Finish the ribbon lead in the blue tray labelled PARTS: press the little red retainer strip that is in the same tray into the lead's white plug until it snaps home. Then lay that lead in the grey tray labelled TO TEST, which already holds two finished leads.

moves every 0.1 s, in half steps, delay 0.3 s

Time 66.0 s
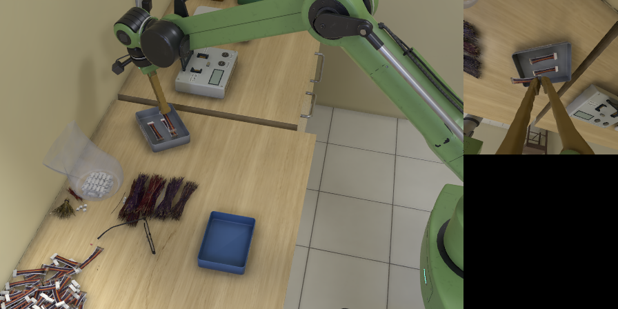C543 R466774585524597502457508590003e564651516

R502498499
hold
hold
hold
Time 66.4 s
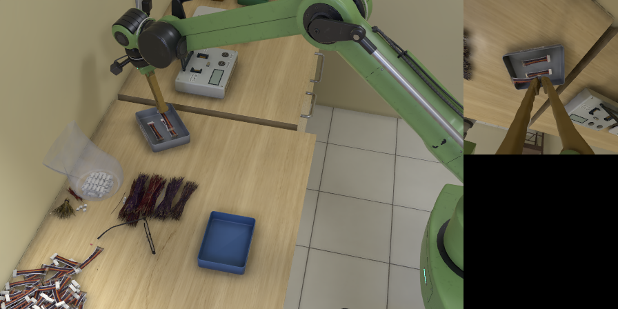C543 R464776588523597504455507589003e562655518

R499518503
R498540504
R498550504498498501500
R499546503
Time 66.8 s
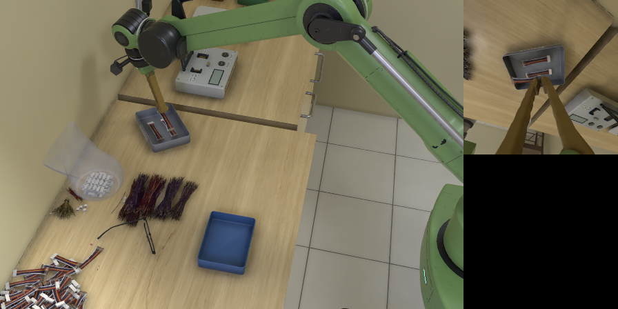C543 R464776588523597504455507589003e562655518

R501536502
R501526502
R502512499
hold
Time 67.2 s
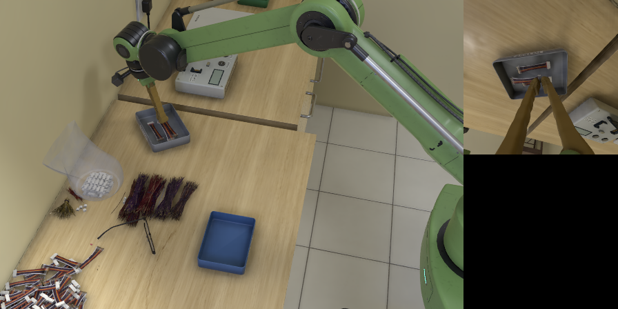C543 R464786589523597504455507589003e559660520

hold
R501496502
hold
hold
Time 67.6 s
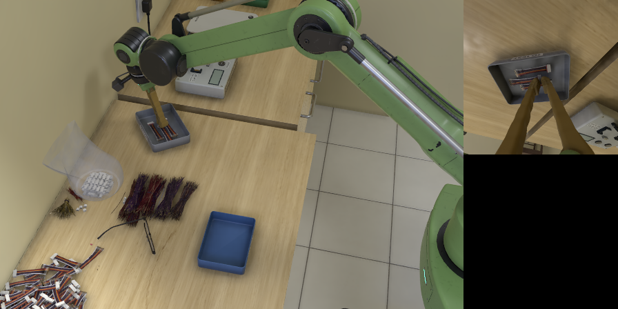C543 R464790589523597504455507589003e558662521

hold
R502500499
hold
R500502500
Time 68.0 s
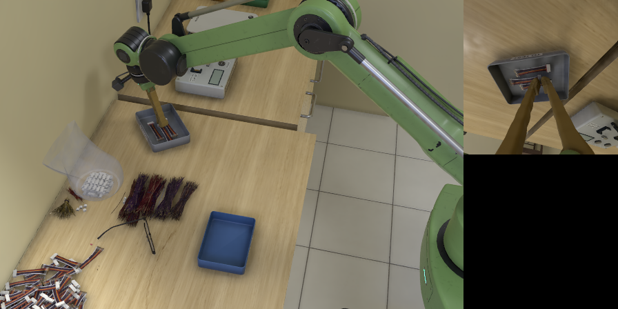C543 R464790589523597504455507589003e558662521

R501502502
R503502501
R502502499
R500502500
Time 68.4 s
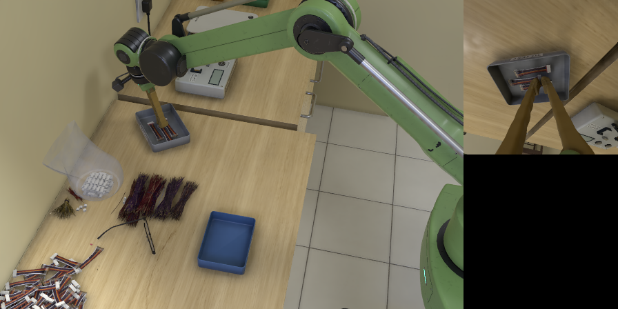C543 R464791589523597504455507589003e558663521

R502498499
hold
hold
hold
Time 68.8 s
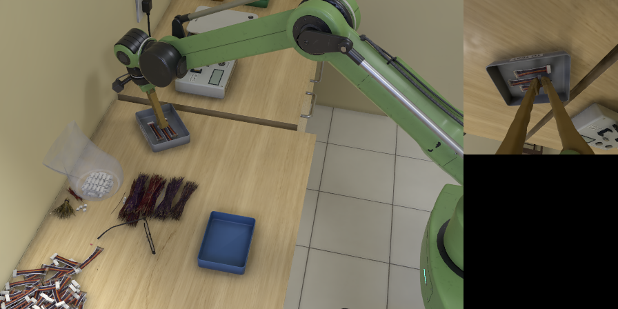C543 R464791589523597504455507589003e558663521

hold
hold
R501498502500500500510
R501498502500500500507
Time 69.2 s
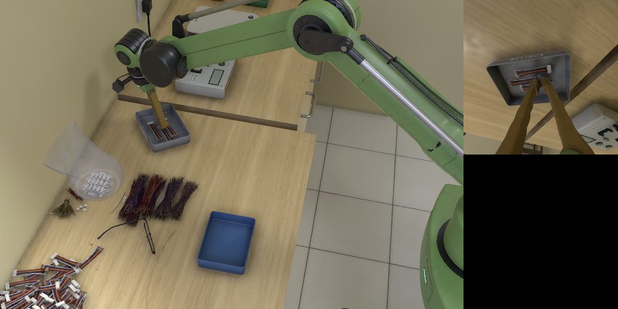C543 R464791589523597504455507589003e558663521

R500498500
hold
hold
hold
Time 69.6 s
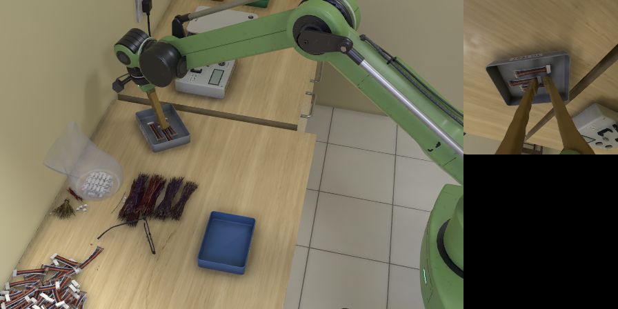C543 R464791589523597504455508589012e558663521

hold
hold
R503474501
R504448499501500502540
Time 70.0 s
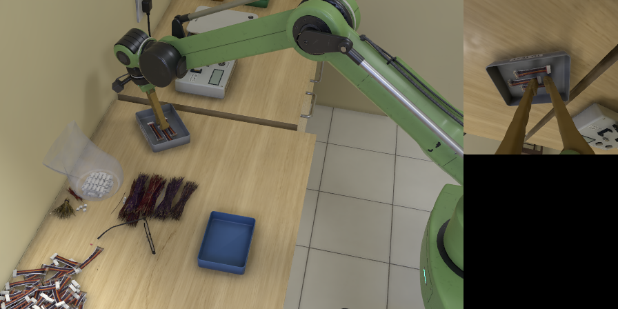C543 R464791589523597504455508589013e558663521

R513430494501500504540
R518426488500500510540
R529418483500500514540
R536414478500500517540
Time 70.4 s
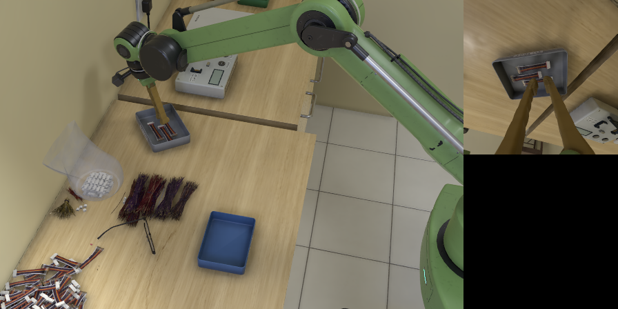C543 R464784589522597504455507589013e559660520

R539414476498502518540
R536420478498502516540
R523450487498500508540
R508482494499500503540
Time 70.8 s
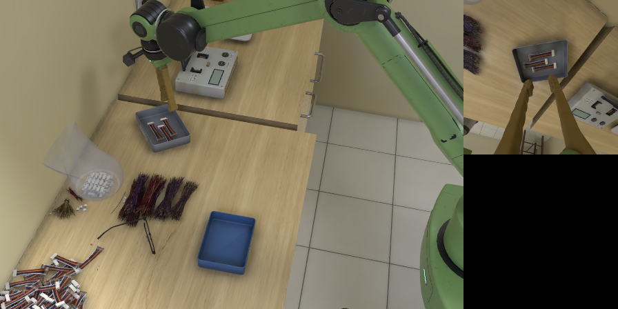C543 R470767584512599504454502589039e570643515

R500498500500500500535
hold
hold
hold
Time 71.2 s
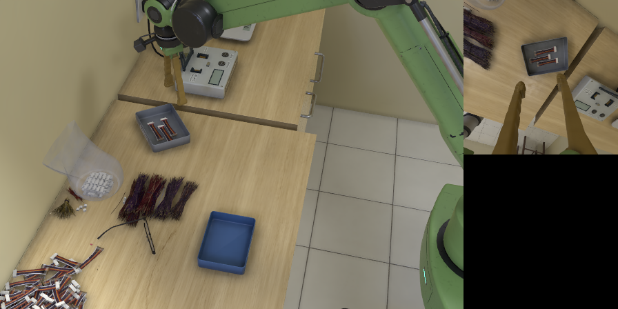C543 R474759582506600503455500589075e580632511

hold
R503498501
hold
hold
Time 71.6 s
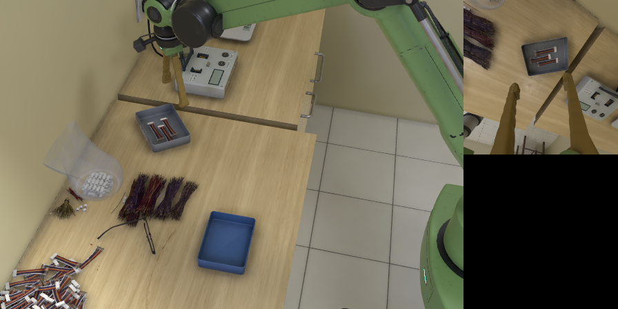C543 R474759582506600503455500589096e579632510

hold
hold
hold
hold
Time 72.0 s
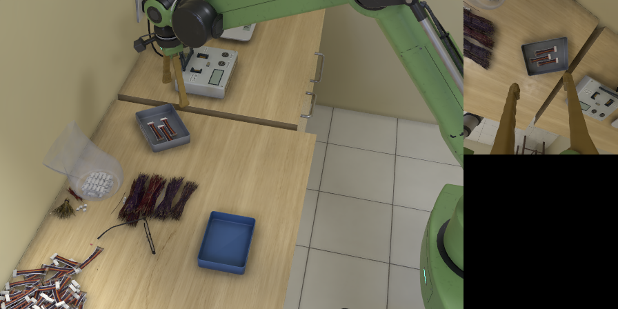C543 R474759582506600503455500589096e579632511

hold
hold
hold
hold
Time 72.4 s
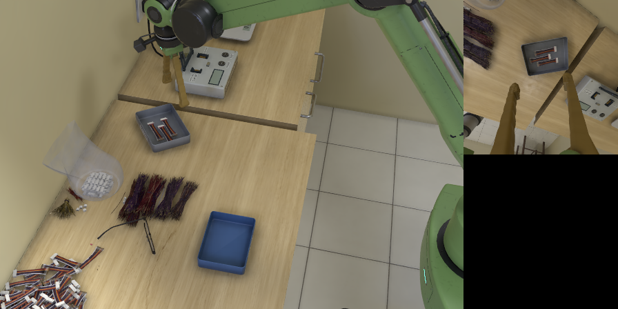C543 R474759582506600503455500589096e579632511

hold
hold
hold
hold
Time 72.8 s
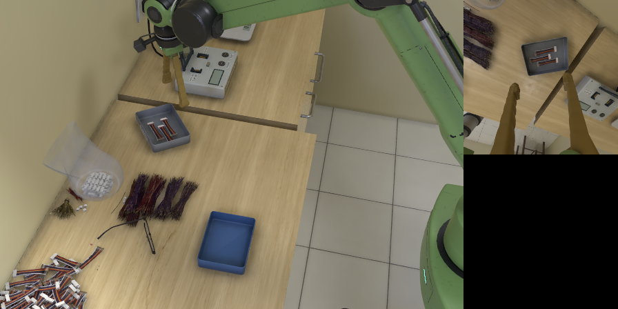C543 R474759582506600503455500589096e579632511

done
